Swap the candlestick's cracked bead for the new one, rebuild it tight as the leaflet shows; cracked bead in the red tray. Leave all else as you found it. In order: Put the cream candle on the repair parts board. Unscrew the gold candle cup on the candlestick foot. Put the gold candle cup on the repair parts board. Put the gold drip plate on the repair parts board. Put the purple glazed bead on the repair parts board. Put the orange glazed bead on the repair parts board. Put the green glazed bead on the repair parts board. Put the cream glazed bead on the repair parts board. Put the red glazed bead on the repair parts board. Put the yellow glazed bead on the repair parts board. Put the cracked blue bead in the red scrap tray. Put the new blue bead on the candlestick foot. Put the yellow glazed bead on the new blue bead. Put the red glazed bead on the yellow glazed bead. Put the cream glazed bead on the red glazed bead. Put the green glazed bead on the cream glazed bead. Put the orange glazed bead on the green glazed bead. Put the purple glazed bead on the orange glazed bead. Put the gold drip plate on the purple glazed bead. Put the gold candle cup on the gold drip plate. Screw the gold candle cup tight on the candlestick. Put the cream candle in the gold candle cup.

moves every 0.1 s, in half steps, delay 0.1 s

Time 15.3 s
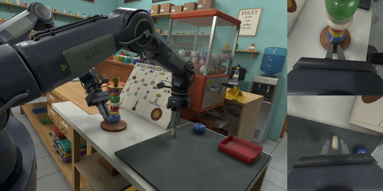C515 R539575413500600500550500587032e491490356 L466583437552576461440500420012e387478447

R500466498
R496446499500502500500
R488430502500504500500
R467424507500508500503
R443424514500516500500
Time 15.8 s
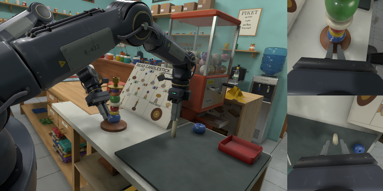C515 R538565413500600500551500586032e490486355 L466583437552576461440500420012e387478447

R425432518500520500505
R416440520500522500500
R412444522500524500507
R408446523500526500500
R410448523500524500503
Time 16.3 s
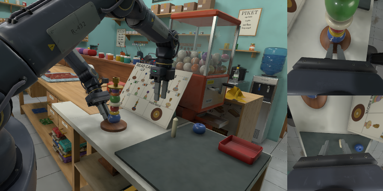C515 R519547418500600500565499576039e477472354 L466583437552576461440500420012e387478447

R408448523500524502500
R412448522500524502500
R410448522500524500500
R408450523500524500504
R408454523500526500500
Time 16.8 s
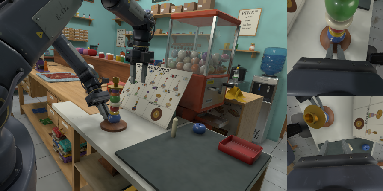C515 R495534425500600500581500559042e463463354 L466583437552576461440500420012e387478447

R416470522500524500500
R431494518500518502500e473498508
R450520511500512502496e485502508
R475542505500508500500
R490548501
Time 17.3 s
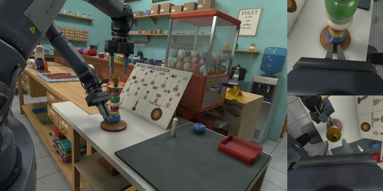C515 R475529431500600500590500543046e454461356 L466583437552576461440500420012e387478447

R498538498
R500524498
hold
hold
hold
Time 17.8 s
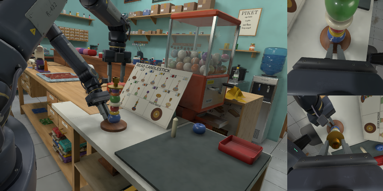C515 R474538431500600500591500542042e453462357 L466583437552576461440500420012e387478447

R501498496500500500474
hold
hold
hold
hold
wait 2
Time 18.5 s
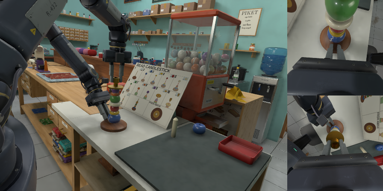C515 R474537431500600500591500542027e453462357 L466583437552576461440500420012e387478447

hold
R498500498500454500500
R498498498500410500500
R498498498500390500500
R498498498500390500500
R498498498500386500500
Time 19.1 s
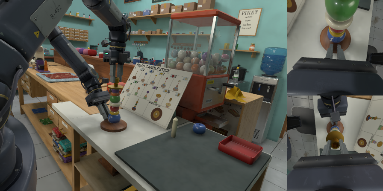C515 R474537431500600500551500586027e456462356 L466583437552576461440500420012e387478447

R498498498500386500500
R498498498500390500500
R498498498500390500500
R498498498500390500500
R498498498500388500500
